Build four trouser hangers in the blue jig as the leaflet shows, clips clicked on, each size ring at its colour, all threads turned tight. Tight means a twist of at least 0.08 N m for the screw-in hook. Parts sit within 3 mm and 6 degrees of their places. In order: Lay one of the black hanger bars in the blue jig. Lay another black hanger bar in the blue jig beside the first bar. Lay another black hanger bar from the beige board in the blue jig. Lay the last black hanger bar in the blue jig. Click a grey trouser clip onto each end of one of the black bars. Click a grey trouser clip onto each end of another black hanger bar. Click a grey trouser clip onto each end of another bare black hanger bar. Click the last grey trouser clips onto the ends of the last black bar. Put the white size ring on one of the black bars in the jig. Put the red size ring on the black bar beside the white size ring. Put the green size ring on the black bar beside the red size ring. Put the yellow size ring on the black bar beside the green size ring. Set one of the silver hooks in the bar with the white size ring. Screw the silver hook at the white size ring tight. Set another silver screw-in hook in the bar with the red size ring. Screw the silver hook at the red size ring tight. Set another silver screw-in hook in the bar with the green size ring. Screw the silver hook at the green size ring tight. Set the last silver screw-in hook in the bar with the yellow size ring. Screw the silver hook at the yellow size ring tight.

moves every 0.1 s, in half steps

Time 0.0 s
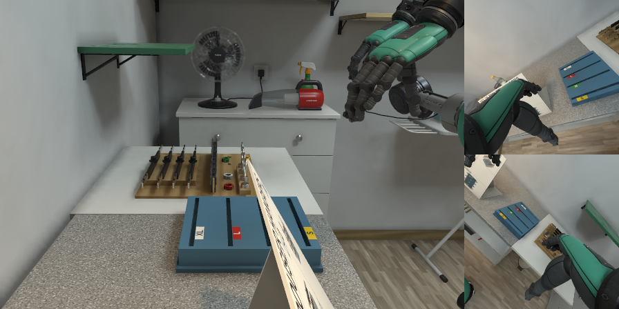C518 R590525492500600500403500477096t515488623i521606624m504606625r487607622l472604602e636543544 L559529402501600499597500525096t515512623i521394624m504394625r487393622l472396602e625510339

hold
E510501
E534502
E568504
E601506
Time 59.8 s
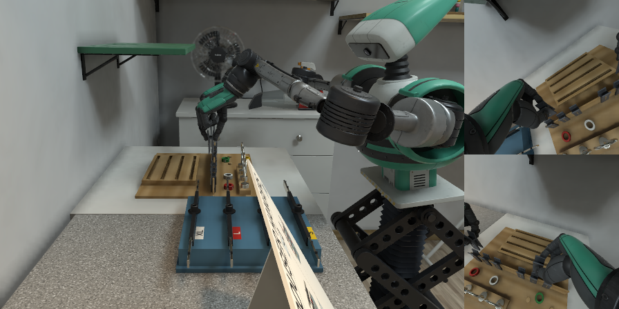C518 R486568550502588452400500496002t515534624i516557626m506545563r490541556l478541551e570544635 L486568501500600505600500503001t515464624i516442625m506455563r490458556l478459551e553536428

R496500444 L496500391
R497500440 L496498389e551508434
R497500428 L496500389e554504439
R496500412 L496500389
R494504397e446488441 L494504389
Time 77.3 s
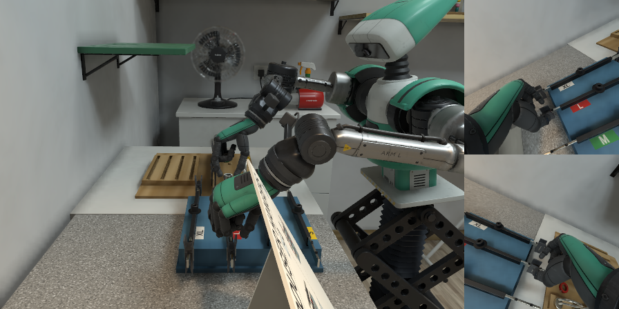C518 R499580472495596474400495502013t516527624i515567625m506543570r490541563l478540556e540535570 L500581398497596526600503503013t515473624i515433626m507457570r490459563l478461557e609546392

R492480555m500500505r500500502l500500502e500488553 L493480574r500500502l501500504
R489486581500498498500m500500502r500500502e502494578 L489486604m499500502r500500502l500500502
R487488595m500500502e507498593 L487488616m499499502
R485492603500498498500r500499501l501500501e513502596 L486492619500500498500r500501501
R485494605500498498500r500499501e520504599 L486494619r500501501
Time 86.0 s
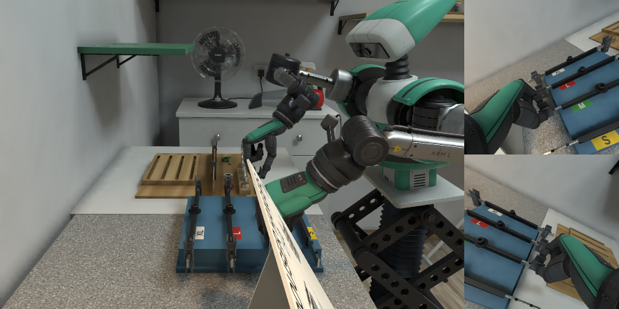C518 R517583472497597476400497501000t516537624i519558625m507545564r490543557l479541552e541529570 L517583397497596526600502505000t516465624i516443625m506455564r490458556l478458551e627545392

R500532500500500500500i505462477 L500530500i509537477
R500528500m500500499r500500499l500501499e498508498 L500526500m500500499r500499499
R500520500t507537479e500500500 L500520500
R502518502i508462477e500502500 L500518500
R500524502 L500524500
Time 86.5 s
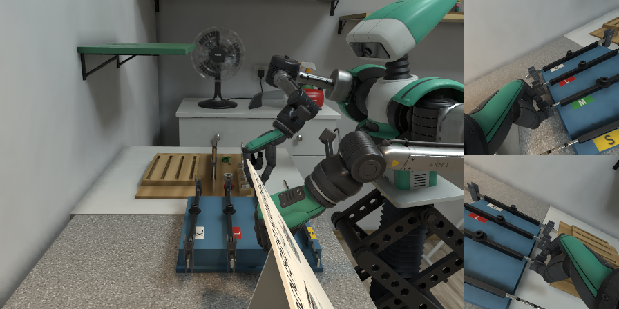C518 R517588472496597475400496500000t515538623i517558625m507545563r490543556l478542551e541531569 L517588397497596526600502505000t516464624i516443625m506455563r490457556l478458551e627545392

R498530500 L500530500
R498536500 L500536500
R498536500 L498534500499500496500
hold
L498534500
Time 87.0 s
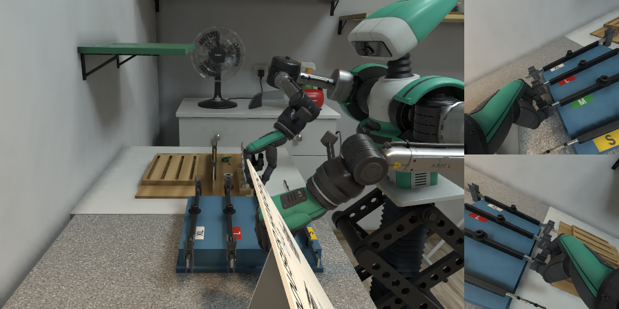C518 R517589472495596474400495500000t516539623i516560625m507545563r490543556l478542551e541531569 L517589397495597526600503506000t517463623i516443625m506455563r490457556l478458551e627545392

hold
R496530499t503527487i506469485 L500530500t503471486i506530484
R498516500502500498500t501510497i502488497 L500516500501500496500t501490497i502511497
R500500500502500500500t500499500i500501500 L500502500500500500500t500501500i500499500
R500498500500500500500t500499500 L498498500t500501500
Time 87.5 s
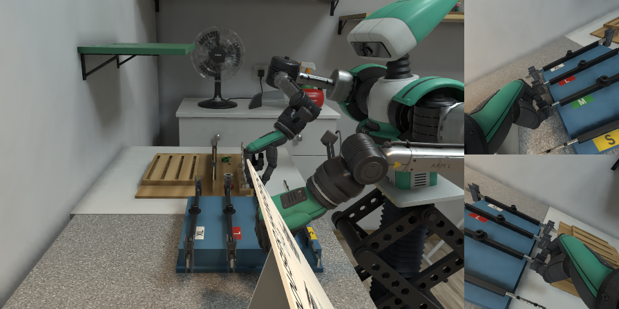C518 R518588472495597474400495500000t516538623i516561626m507545563r490543556l478542551e541531570 L517589397495597526600503506001t516464624i516441626m506455563r490457556l478458551e628545392

Rt500499499i499501499 Lt500502500i499499500
Rt500498500i499501500 Lt500502500i500499500
R500496500t500498500i500502500 L502496500t500502500i499497500e500506500
R500484500t500491501i500506500m500499504r500499504l500500502 L502486500t499507500i499493499m500500502r500500503l501501503
R500472500i500504500l501498505e504482501 L500474500m500501507r500502506l500501503
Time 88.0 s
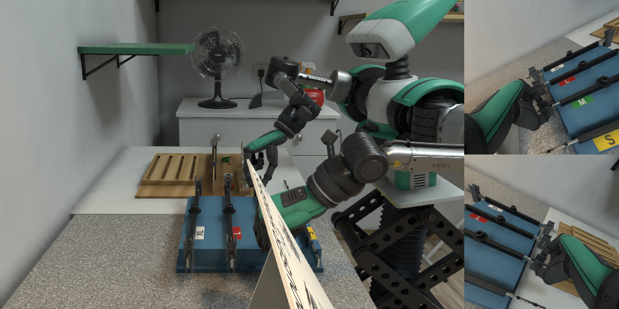C518 R518587472495596474400495500006t516534623i516565626m507544564r490542557l478542551e541531570 L518588397496597526600503506007t516469624i515437625m506455563r490457557l478459552e628546393

R500462500t499493501m500498505r500497504l500499503 L500460500i500496500m500501505r500501504
R500460502m500500506r500499505l501498505 L499456506m500502505r500502505l501502503
R497466514r500499505l500499504 L492460531m500501504r500502504l501502503
R491474529m500501504 L485466562l501501503
R479472559i500499500r500500502l500500502 L478468587r500500502
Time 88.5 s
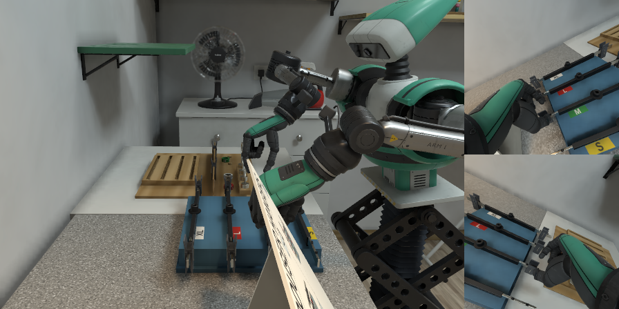C518 R517579474495596474400495500014t515527624i515568626m507543572r490540565l479539558e541527573 L516578403495597526600503506013t515474624i515433625m506458571r490460565l479461557e626545392

R472464586m499500502r500500501e508486587 L473466601500500498500m500500502l500500502
R467464602500498498500e514488600 L472470609500502498500m500499502r500500501
R467470604e518496599 L474476611
R467482604m500500501e527506598 L474486609m500499501
R465486601500500498500e530510593 L472488609m500499501
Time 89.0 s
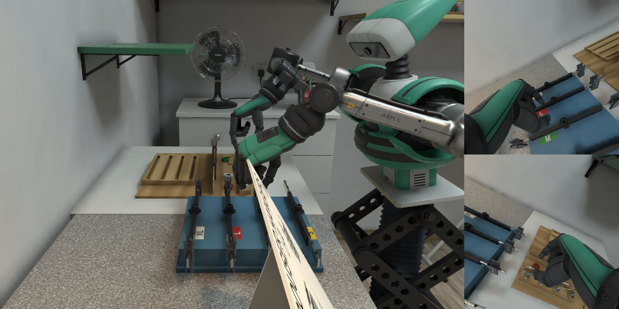C518 R509571499496596474400496499014t515527624i515567626m506543574r490540566l479539559e546525597 L509571430497597526600502505014t515474624i515433625m506457573r490460566l478461559e614545391

R469492590e528512578 L472494609
R476496575500498498500e525512562 L474498609500502498500
R481500562e524510549 L474500609
R482502556e523510543 L474500611
R482500554 L472500611e411494530
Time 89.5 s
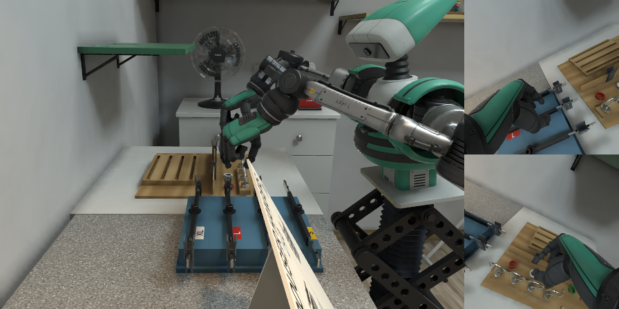C518 R502570517497597474400497499014t515527624i515567626m506543574r490540566l479539559e552528614 L502571458498597525600501504014t515474624i515433625m507456574r490460566l478461559e593545395

R481500558 L472500609e414492535
R476502575500500498500 L474502609e412492545
R471506592 L474506609502500498500e413496551
R465514603500498498500 L474512609
R465524603 L474520609500502500500
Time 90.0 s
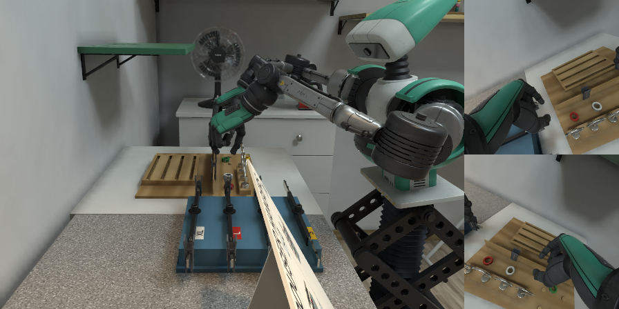C518 R495571538499597474400498498014t515527624i515567626m506543574r490540566l479539559e562533627 L495572486499597526600500504014t515474624i515433625m507456574r490460566l478461559e570544407

R465532601 L474528607500502500500
R470538596e544522539 L475534603
R475540581502500498500 L476536597
R481532562 L478538587
R487522536 L485530558e469506547
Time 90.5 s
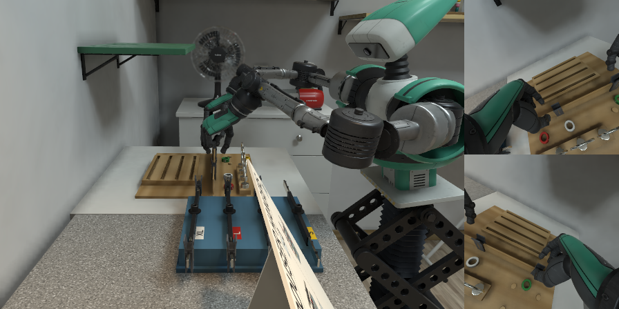C518 R488580560500597475400500497014t515527624i515567626m506543574r490540566l479539559e571539636 L488581512500597525600499503014t515474624i515433625m507456574r490460566l478461559e554546425

R495510515500500500500 L493516529
R500502502 L498504510
hold
L500500500
hold
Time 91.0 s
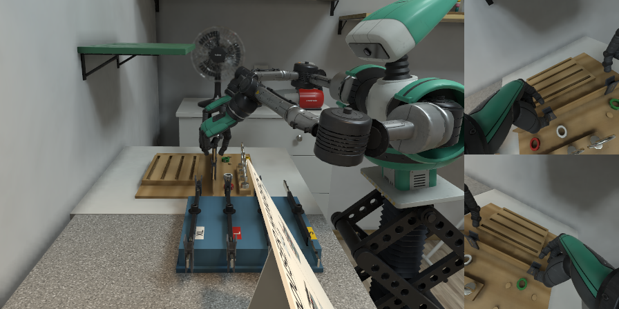C518 R487582562500597475400500497014t515527624i515567626m506543574r490540566l479539559e572540636 L487583517499597525600500503014t515474624i515433625m507456574r490460566l478461559e552546428

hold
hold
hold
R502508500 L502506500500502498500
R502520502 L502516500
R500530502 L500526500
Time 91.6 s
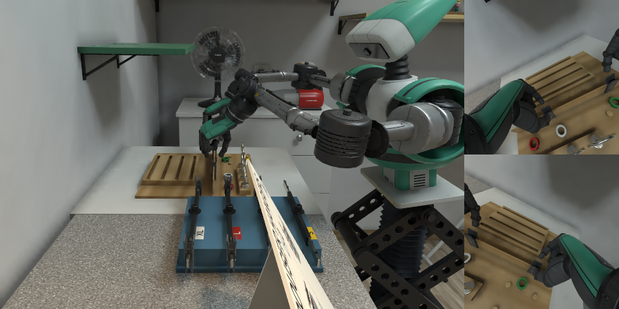C518 R487584562500597475400499497014t515527624i515567626m506543574r490540566l479539559e572540636 L487585517500597525600499502014t515474624i515433625m507456574r490460566l478461559e552547428

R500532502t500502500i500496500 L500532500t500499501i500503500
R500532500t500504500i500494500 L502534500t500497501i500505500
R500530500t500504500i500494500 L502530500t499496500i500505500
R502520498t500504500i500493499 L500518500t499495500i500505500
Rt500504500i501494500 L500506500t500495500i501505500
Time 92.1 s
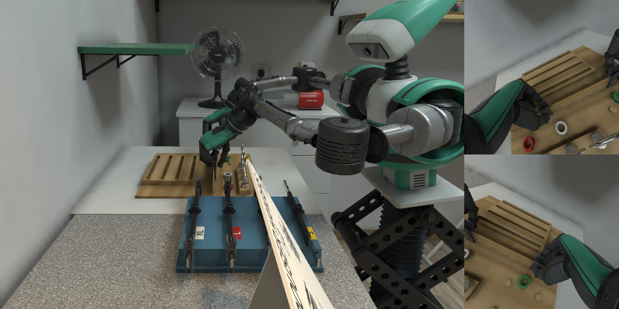C518 R487591562500597475400500497006t515531624i516560626m506543574r490540566l479539559e572543637 L487592517501597525600499502008t515470624i515438626m507456574r490460566l478461559e552551428

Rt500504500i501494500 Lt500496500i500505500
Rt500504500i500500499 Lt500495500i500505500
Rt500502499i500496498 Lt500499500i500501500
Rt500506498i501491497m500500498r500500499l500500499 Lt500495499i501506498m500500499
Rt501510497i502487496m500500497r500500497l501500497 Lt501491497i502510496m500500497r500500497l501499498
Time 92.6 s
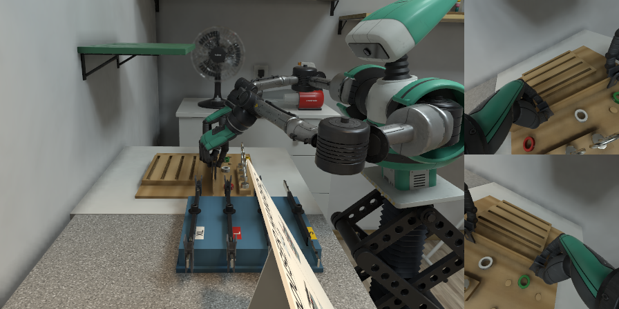C518 R487591562500597475400500497002t515533624i516557625m506543573r490540565l479539559e572543637 L487592517500597525600499502002t515466625i516442626m507456574r490460566l479461559e552551428

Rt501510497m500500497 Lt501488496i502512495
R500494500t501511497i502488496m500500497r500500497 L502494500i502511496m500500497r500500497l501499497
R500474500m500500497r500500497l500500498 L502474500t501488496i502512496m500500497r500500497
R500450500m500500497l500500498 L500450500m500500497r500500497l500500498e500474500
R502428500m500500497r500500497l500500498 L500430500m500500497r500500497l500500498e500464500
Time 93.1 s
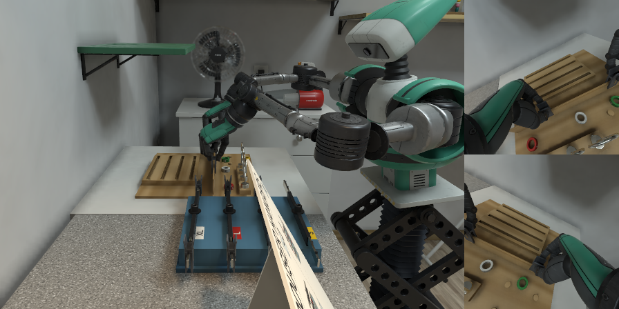C518 R487585562500597475400499497002t515533624i516556625m506544569r490540561l479540555e572542637 L487585517500597525600499502001t515465624i516442625m507456569r490460561l479460555e552549428

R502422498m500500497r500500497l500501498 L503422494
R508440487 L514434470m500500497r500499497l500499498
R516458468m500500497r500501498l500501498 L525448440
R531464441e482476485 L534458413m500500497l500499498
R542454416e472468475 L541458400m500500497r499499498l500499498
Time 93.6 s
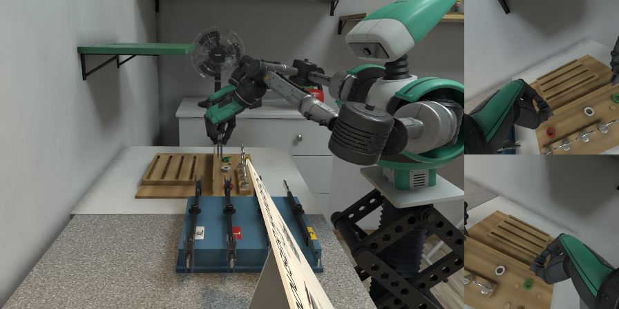C518 R491571554500597475400499497002t515533624i516556625m506544565r491541557l479541552e570537635 L492570504500597525600499502001t515465624i516443625m507456565r490459558l479459552e557543420

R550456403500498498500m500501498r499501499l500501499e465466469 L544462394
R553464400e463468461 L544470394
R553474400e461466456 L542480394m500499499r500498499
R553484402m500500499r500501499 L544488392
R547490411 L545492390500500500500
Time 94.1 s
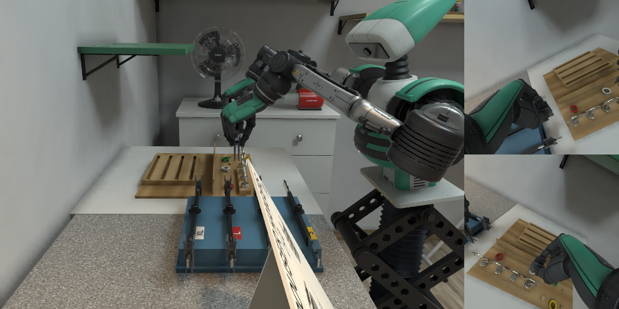C518 R503564531501597475400500497002t515533624i516556625m506545563r490542556l478542551e561528624 L502564479500597526600499502002t515465624i516443625m507455563r490457556l478458551e578543402

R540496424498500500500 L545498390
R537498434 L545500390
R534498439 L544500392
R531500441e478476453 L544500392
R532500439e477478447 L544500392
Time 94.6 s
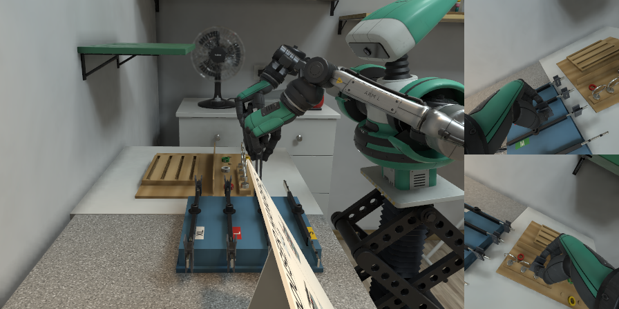C518 R514564512501597475400500497002t515533624i516556625m506545563r490542556l478542551e553524612 L515564448500596527600500502002t515465624i516443625m507455563r490457556l478458551e606544392

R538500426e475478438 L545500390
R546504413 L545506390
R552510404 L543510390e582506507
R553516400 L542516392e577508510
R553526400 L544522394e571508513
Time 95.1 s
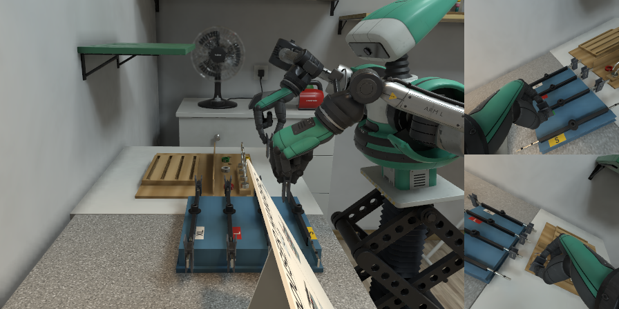C518 R526566489501597475400500497002t515533624i516556625m506545563r490542556l478542551e546518592 L526567420499596528600500502002t515465624i516443625m507455563r490457556l478458551e630545393

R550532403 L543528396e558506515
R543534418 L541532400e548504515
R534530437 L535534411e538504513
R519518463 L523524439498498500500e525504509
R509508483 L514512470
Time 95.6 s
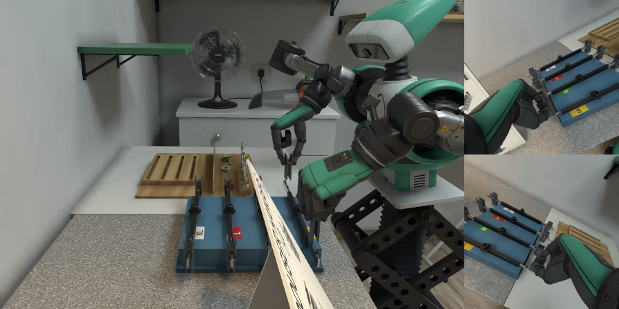C518 R535574473500597475400500497002t515533624i516556625m506545563r490542556l478542551e544519571 L535574399499596527600500503002t515465624i516443625m507455563r490457556l478458551e641546396

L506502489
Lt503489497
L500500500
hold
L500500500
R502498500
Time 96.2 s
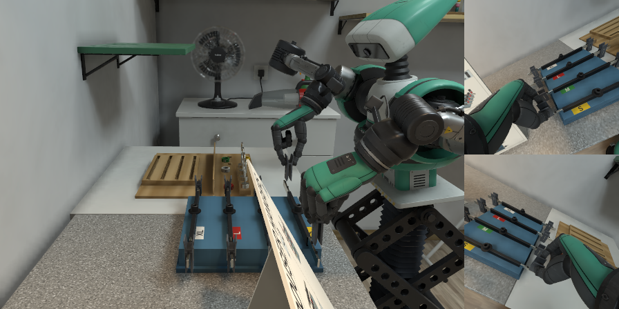C518 R535574473500597474400500497002t515533624i516556625m506545563r490542556l478542551e544519571 L536575398499596527600500503002t516466624i516443625m507455563r490457556l478458551e642546396

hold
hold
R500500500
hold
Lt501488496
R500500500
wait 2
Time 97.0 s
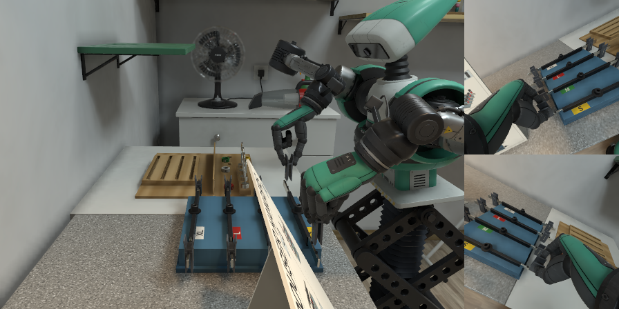C518 R535574472500597474400500496002t515533624i516556625m506545563r490542556l478542551e544519570 L535575398499596527600500503002t516466624i516443625m507455563r490457556l478458551e642546396

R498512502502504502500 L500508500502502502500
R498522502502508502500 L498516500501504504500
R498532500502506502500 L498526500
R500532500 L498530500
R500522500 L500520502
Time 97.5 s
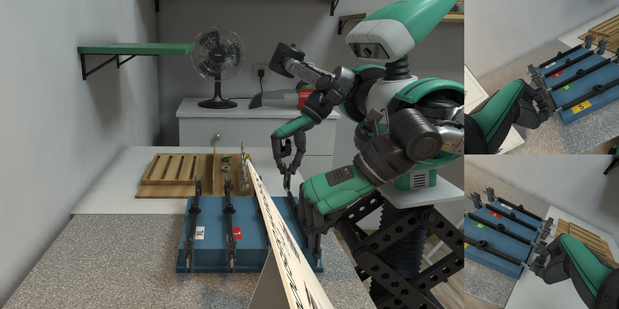C518 R534580473498597475400498500002t515533624i516556625m506545563r490542556l478542551e544521568 L535580398498596527600502502002t516466624i516443625m507455563r490457556l478458551e643547397

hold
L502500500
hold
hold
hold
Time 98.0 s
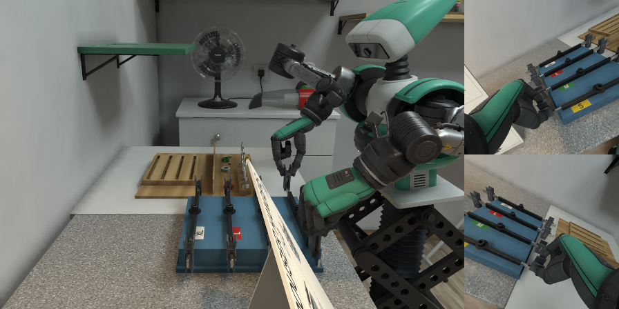C518 R534580473498597475400498500002t515533624i516556625m506545563r490542556l478542551e544521568 L535581398498596527600502502002t516466624i516443625m507455563r490457556l478458551e643547397

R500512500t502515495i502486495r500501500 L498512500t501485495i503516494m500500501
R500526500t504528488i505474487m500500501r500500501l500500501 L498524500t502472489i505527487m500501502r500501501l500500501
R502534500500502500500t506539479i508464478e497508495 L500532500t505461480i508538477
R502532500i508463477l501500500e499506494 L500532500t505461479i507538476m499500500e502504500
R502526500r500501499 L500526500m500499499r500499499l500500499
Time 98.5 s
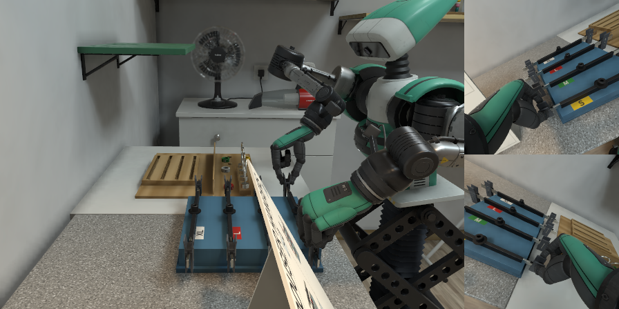C518 R535587473498597475400498501000t516535623i516556625m506545564r490542557l478542552e543523567 L535587398498596527600502502000t515464624i516443625m506455564r490458557l478458552e644546397

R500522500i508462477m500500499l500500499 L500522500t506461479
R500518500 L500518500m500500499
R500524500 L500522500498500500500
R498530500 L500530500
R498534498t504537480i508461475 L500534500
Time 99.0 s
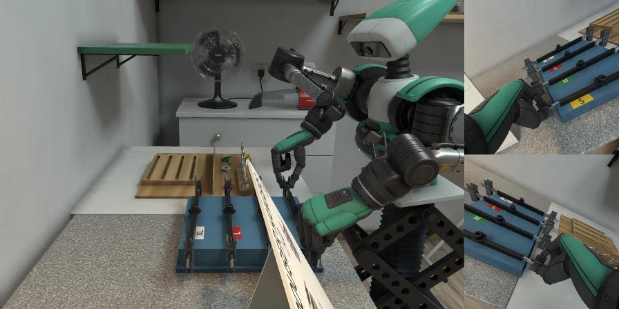C518 R535589473496596474400497501000t516536623i516556625m506545563r490543556l478542551e543525567 L535589398496596526600504502000t515464624i516443625m506455563r490457556l478458551e644547397

R498534498 L498534500
R498534498
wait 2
R498516498502500498500t502519493i504478491 L498516500500500498500t502479492i503521491
R500500500500500500500t500499500i500499500 L500500500500500500500t500499500i500501500
R500498500t500499500i501501500 L500498502t499501500i499499500
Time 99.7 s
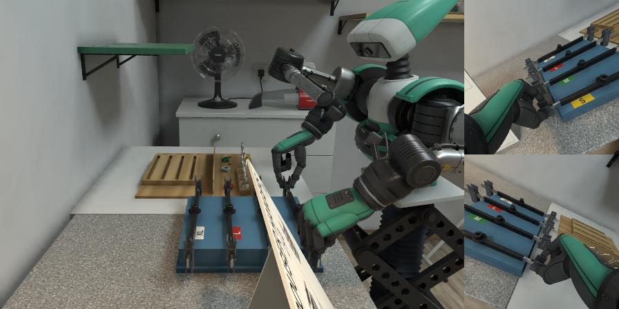C518 R535588473496596473400496501000t516536623i516557626m506545563r490543556l478542551e543525567 L535589397495596526600504503000t517464624i521443626m506455563r490457556l478458551e645547397

Rt501499500i501501500 L499496506t498501500i496499500
Rt500499500i500502500 Lt499501499i499498499
R502496500t500498500i499502500 L500496500t500501499i499498499
R500486500t500494500i499507499m500499504r500498503l501498502 L500486500t500506499i498493499m500501504r500502504l501501503
R498474500i499507499r500497504l500499503e506484503 L500474500t500506500i498494500r500501504
